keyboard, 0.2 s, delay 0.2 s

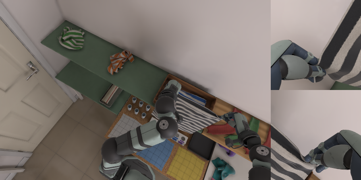R 410 628 170, -24 89 38, 36 -28 89, 0, tips 10 43 103, 18 39 104, 3 45 108, -11 38 102. L 196 632 296, -1 94 34, -60 26 -76, 0, tips 11 -37 105, 18 -43 106, 4 -43 106, -10 -38 102. Base. Camera 1431, 5 91 42, 100 -6 0

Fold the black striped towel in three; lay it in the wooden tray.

R> d3 r3 i1 e3 l1 L> d4 r3 i2 q4 j1
